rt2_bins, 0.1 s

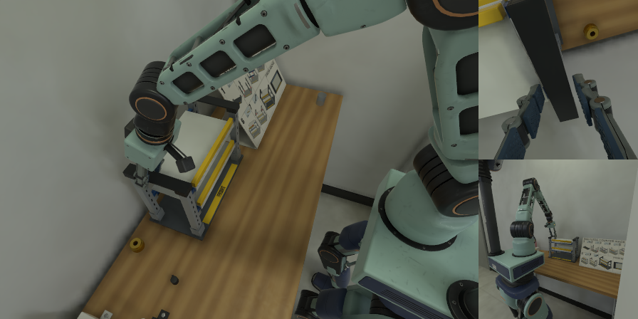R 586 197 1064, 38 5 -93, -14 99 0, 43. Base. Camera 216 395 1564, 33 -53 -79, -87 -50 -3

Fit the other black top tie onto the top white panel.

0 128 128 128 128 128 128 170 128 128 128
